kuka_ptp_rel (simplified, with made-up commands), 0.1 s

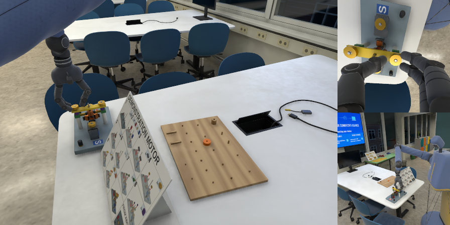R joints 112 15 -114 117 -65 11 44, 617 46 150, 0 0 -100, -83 56 0, 30, tips 0 -27 176, 15 25 177, -15 26 178. Torso joints 620. Base. Camera 123 -710 650, 71 42 -56, 51 -86 -1

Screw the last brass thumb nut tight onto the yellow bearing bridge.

PTP_REL {A1 0.56, A2 -0.42, A3 -0.69, A4 0.04, A5 0.63, A6 0.07, A7 -9.67}
GRIP(30.6)
